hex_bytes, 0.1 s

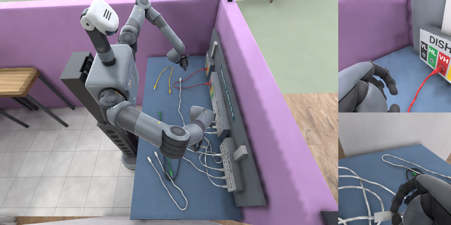R 142 884 310, 45 87 -21, -69 19 -69, 0, tips 15 36 108, 24 51 109, 6 45 63, -14 43 56. L 103 847 944, 38 91 -13, -11 -9 -99, 6, tips 17 -30 107, 25 -62 109, 6 -44 75, -13 -40 66. Base. Camera 984, -3 85 53, 100 4 0

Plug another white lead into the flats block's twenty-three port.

8E386088F842798765FFF800800800800800800800800800800800800800800800800800800F00800800800800800800800800800800800800800800800
